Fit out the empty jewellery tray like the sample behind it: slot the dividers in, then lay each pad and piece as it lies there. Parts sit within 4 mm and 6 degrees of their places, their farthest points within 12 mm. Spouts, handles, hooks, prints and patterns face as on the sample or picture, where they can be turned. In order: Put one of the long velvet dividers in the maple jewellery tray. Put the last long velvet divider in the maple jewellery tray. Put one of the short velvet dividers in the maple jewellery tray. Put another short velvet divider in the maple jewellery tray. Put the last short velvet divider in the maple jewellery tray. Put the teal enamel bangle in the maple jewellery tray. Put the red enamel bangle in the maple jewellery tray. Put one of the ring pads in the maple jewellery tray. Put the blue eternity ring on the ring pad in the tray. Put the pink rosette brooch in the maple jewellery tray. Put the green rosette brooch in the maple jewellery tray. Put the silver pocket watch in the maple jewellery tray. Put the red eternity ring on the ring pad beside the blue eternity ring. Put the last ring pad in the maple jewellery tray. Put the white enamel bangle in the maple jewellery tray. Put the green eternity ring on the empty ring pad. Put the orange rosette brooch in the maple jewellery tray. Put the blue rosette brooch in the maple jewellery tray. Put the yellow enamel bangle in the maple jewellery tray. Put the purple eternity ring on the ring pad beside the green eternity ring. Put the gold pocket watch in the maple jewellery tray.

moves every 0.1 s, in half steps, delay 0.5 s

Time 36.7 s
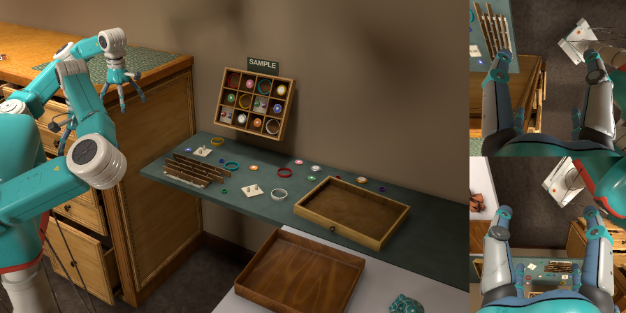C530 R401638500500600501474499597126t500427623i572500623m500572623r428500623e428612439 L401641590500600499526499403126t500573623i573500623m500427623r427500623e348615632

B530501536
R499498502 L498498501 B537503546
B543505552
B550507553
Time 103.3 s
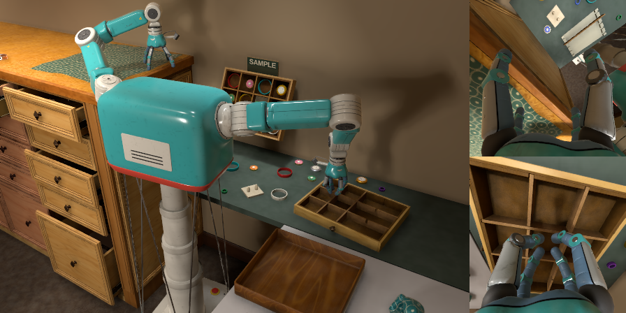C530 R590736592503600499595497531020t500483623i517500623m500517623r483500623e582632541 L417641698501600500590499456126t500573623i573500623m500427623r427500623e350614686

R407496556500470500500
R405498554499470502500
R406498552499470502500
R406496552500470500500
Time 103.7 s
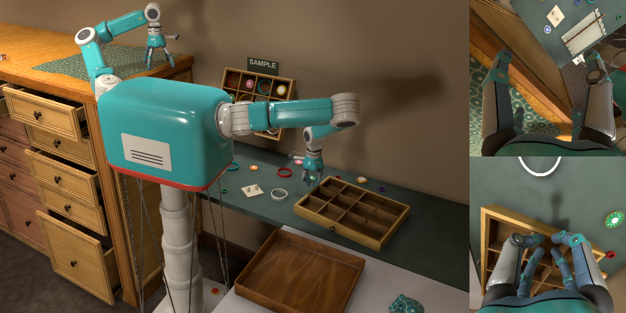C530 R570736605502600499586498552020t500483623i517500623m500517623r483500623e584636553 L416641698501600500590499456126t500573623i573500623m500427623r427500623e350614686

R404496551500470500500e477526600
R404498549499470502500
R404498549499470502500
R403498547500470500500
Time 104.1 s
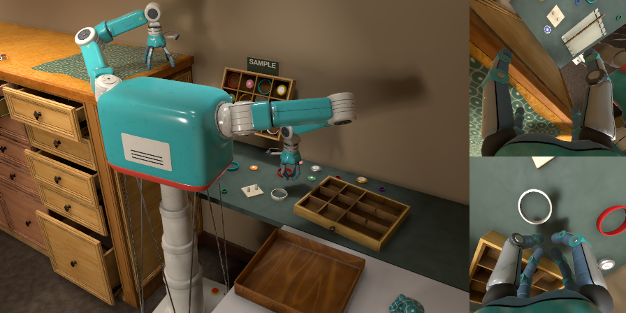C530 R550736618502600500571499570020t500483623i517500623m500517623r483500623e584642570 L417641698501600500590499456126t500573623i573500623m500427623r427500623e350614686

R403496547500470500500
R401496546499470502500e438514592
R400496544501470502500
R400498542502470501500
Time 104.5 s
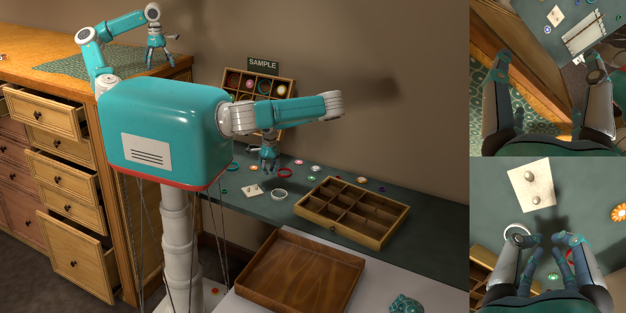C530 R528736629501600499554500584020t500483623i517500623m500517623r483500623e578648591 L416641698501600500590499456126t500573623i573500623m500427623r427500623e350614686

R400498542500470500500
R399498539499470502500
R399496539501470502500
R399496539502470501500e410508553
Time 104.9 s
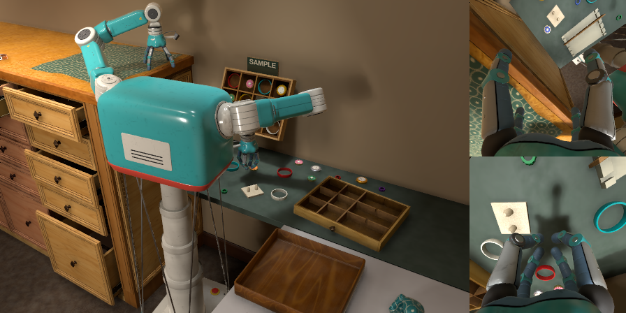C530 R507736640501600500533500594020t500483623i517500623m500517623r483500623e565652611 L416641698501600500590499456126t500573623i573500623m500427623r427500623e350614686

R398498537500470500500e405504547
R398498535500470500500
R403500532501472502500
R417506528501476502500
